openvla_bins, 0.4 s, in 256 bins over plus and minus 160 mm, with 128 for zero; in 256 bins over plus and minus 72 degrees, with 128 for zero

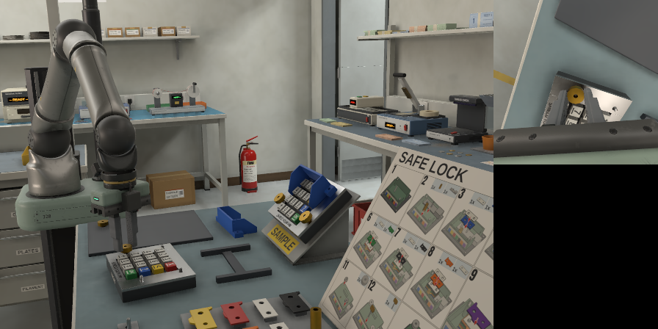R -249 160 1062, 3 98 21, 66 -18 73, 24. Base. Camera 428, -3 -98 -21

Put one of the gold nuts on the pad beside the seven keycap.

128 128 128 128 128 128 91 128 128 128
